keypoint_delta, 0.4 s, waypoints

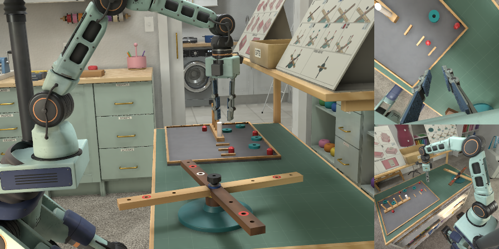R 108 292 1411, 1 100 1, 87 0 -49, 32. Base. Camera 1204, -1 22 97, 100 4 0

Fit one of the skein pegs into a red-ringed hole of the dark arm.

R501503651498500491496500508 B500500500
